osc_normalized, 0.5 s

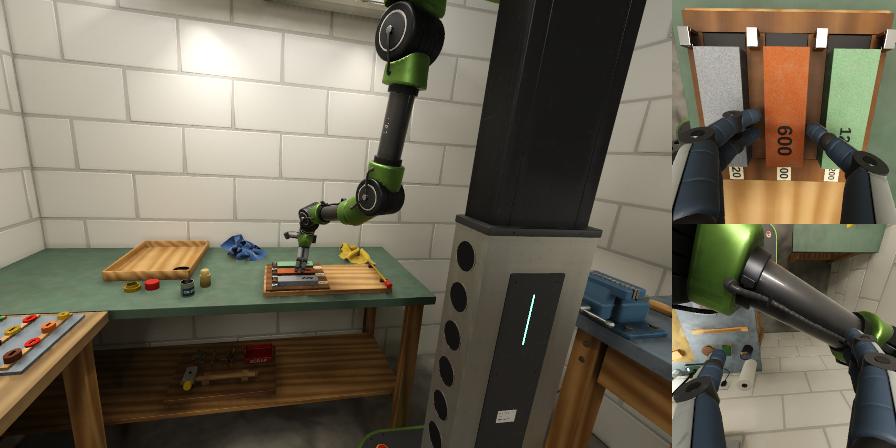R 219 -338 1589, 8 -6 -100, 99 13 7, 126, tips 0 -75 146, 12 74 147, -12 74 147. L 473 433 832, -2 16 -99, 100 -3 -3, 50, tips 0 34 145, 12 -33 146, -12 -33 146. Base. Camera -662 494 1282, 96 -17 -23, -16 -99 6

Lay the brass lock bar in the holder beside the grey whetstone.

[0.000, 0.000, 0.000, 0.000, 0.000, 0.000, -1.00, 0.000, 0.000, 0.000, 0.000, 0.000, 0.000, 0.000, 0.000, 0.000, -0.043, -0.455, 0.131, -0.143, -0.050, -0.554, 0.71, 0.000, -0.080, -0.016, 0.000, 0.069, -0.010, 0.000, 0.070, -0.013, 0.000, 0.000, 0.000]
